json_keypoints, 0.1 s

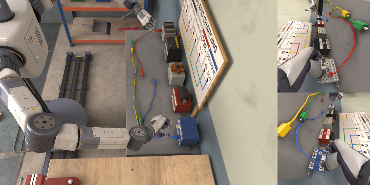R 733 -382 877, 74 -8 -67, 18 98 8, 13, tips 15 27 124, 15 67 126, 7 43 74, -10 41 65, -22 39 58. L 732 344 877, 73 0 -69, -15 98 -16, 13, tips 15 -27 124, 15 -67 125, 7 -44 72, -10 -41 65, -22 -40 58. Base. Camera 550 -772 1741, 6 57 -82, 100 -5 4
{"right": {"points": [644.6, -372.0, 957.4, 730.3, -397.8, 875.8, 736.4, -365.5, 878.6], "thumb": [15.2, 26.9, 124.2], "index": [15.2, 67.1, 125.6], "middle": [6.7, 42.9, 73.8], "ring": [-9.6, 41.0, 64.6], "little": [-21.6, 39.3, 57.7]}, "left": {"points": [645.2, 344.7, 959.2, 730.0, 360.8, 874.1, 734.9, 328.1, 879.4], "thumb": [15.4, -26.8, 124.3], "index": [15.3, -66.9, 125.2], "middle": [6.7, -43.7, 72.4], "ring": [-9.9, -41.0, 65.0], "little": [-21.8, -39.9, 57.9]}, "base": [0.0, 0.0, 0.000]}

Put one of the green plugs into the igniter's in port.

{"right": {"points": [630.0, -353.7, 963.9, 709.4, -384.2, 877.6, 721.0, -354.1, 883.9], "thumb": [15.1, 27.0, 124.2], "index": [15.1, 66.7, 125.6], "middle": [6.6, 43.1, 74.3], "ring": [-9.6, 40.0, 65.6], "little": [-21.6, 39.3, 59.4]}, "left": {"points": [628.4, 322.5, 967.3, 705.4, 341.8, 875.7, 716.3, 311.8, 884.6], "thumb": [14.8, -26.8, 124.3], "index": [15.2, -66.5, 125.2], "middle": [6.6, -43.7, 73.9], "ring": [-9.9, -40.0, 66.0], "little": [-21.7, -39.9, 58.6]}, "base": [0.0, -0.1, 0.000]}
